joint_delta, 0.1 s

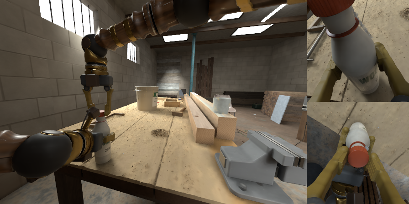R joints 114 6 55 61 -53 -76 -111, 573 -65 187, 0 0 -100, -44 -90 0, 32. L joints 80 16 71 96 -4 51 -79, 578 -67 89, 82 -47 -34, -49 -87 0, 52. Torso joints 356. Camera 169 -46 278, 86 -49 -16, -50 -87 1

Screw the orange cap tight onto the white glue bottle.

R491500500501494506501491 L500500500500500500500492
